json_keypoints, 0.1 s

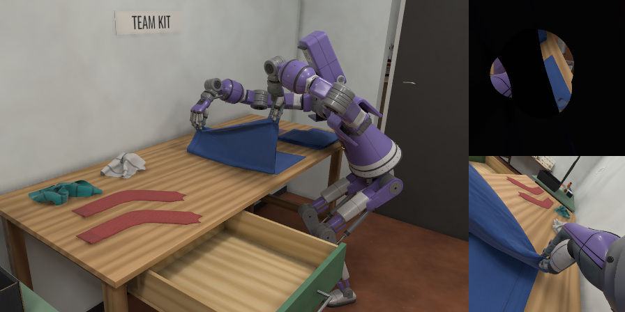R 717 -163 929, 6 6 -100, 73 68 9, 1, tips 16 32 124, 22 48 125, 2 47 125, -13 47 122. L 447 151 1048, 27 25 -93, 58 73 37, 0, tips 15 -43 124, 20 -56 126, 4 -54 124, -13 -50 122. Base. Camera 985 1718 1491, -21 -91 -35, -98 22 3
{"right": {"points": [709.0, -170.2, 1049.0, 709.2, -170.3, 928.6, 724.4, -156.3, 930.4], "thumb": [16.3, 31.6, 124.5], "index": [21.5, 48.0, 124.9], "middle": [2.3, 46.8, 125.2], "ring": [-12.6, 47.0, 121.7]}, "left": {"points": [414.4, 120.5, 1158.9, 453.1, 157.9, 1051.2, 441.5, 143.4, 1043.8], "thumb": [14.9, -42.7, 124.1], "index": [20.3, -56.4, 126.2], "middle": [4.1, -54.1, 124.3], "ring": [-12.7, -50.2, 121.6]}, "base": [0.0, 0.0, 0.000]}

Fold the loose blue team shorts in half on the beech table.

{"right": {"points": [700.6, -177.9, 1042.6, 703.9, -175.9, 922.3, 718.5, -162.4, 924.6], "thumb": [19.3, 67.5, 108.3], "index": [17.9, 27.7, 113.9], "middle": [5.3, 37.3, 119.5], "ring": [-12.6, 47.0, 121.6]}, "left": {"points": [400.9, 108.5, 1148.3, 437.0, 144.0, 1039.0, 425.2, 129.3, 1032.2], "thumb": [19.4, -75.0, 106.4], "index": [19.6, -34.3, 116.1], "middle": [5.0, -46.2, 120.9], "ring": [-12.6, -50.5, 121.3]}, "base": [0.0, -0.1, 0.000]}
